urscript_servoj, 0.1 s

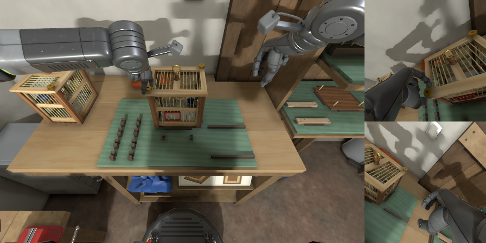R joints 123 58 -102 118 -101 77 -119, 460 -230 1128, 0 0 -100, 100 0 0, 30, tips 15 24 125, 24 69 125, 6 69 125, -10 40 66, -21 39 60. L joints 108 35 -98 111 63 -87 93, 499 120 1060, 4 0 -100, -96 -26 -4, 7, tips 0 -31 124, 30 -60 125, 7 -45 70, -10 -41 62, -21 -41 56. Torso joints 311. Base. Head 0 50. Camera 82 -1 1396, 62 0 -79, 0 -100 0
servoj([2.1447, 1.0178, -1.7767, 2.0530, -1.7583, 1.3382, -2.0777]) # right
rq_move(175) # right
set_thumb([0.015, 0.024, 0.125]) # right
set_index([0.024, 0.069, 0.125]) # right
set_middle([0.006, 0.069, 0.125]) # right
set_ring([-0.010, 0.040, 0.066]) # right
set_little([-0.021, 0.039, 0.060]) # right
servoj([1.8783, 0.6092, -1.7138, 1.9454, 1.0994, -1.5159, 1.6216]) # left
rq_move(238) # left
set_thumb([0.000, -0.031, 0.124]) # left
set_index([0.030, -0.060, 0.125]) # left
set_middle([0.007, -0.045, 0.070]) # left
set_ring([-0.010, -0.041, 0.062]) # left
set_little([-0.021, -0.041, 0.056]) # left
set_torso([0.311])
set_base([0.000, 0.000, 0.0000])
set_head([0.0013, 0.8740])

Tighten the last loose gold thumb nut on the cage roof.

set_middle([0.006, 0.070, 0.125]) # right
rq_move(211) # left
set_thumb([0.013, -0.024, 0.124]) # left
set_index([0.017, -0.067, 0.125]) # left
set_middle([0.007, -0.045, 0.069]) # left
set_ring([-0.010, -0.041, 0.061]) # left
